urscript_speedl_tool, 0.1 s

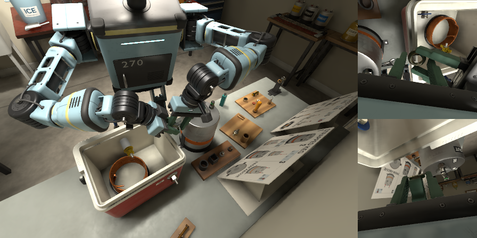R 11 506 392, 67 71 23, -32 -1 95, 36. L 20 502 393, -32 94 -11, -89 -34 -30, 44. Base. Camera 1542, 4 76 65, 100 -6 0

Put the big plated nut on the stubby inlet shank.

speedl(in_tool([0.000, 0.000, 0.000, 0.00, 0.00, 0.00]), a=5) # right
rq_move(194) # right
speedl(in_tool([-0.002, 0.001, -0.181, 0.00, 0.00, 0.00]), a=5) # left
rq_move(154) # left
set_base([0.000, 0.000, 0.00])
